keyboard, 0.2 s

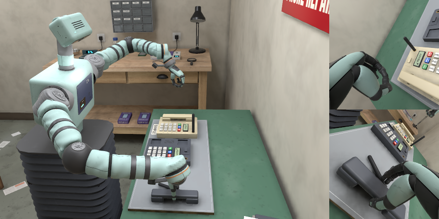R 11 710 800, 0 100 0, 9 0 100, 46, tips 13 10 105, 17 68 105, 4 69 105. L 51 542 1395, 0 100 0, -86 0 51, 0, tips 14 -34 90, 17 -43 91, 6 -37 57. Base. Camera 756, -1 43 90, 100 3 0

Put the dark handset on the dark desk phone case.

R> f3 x1
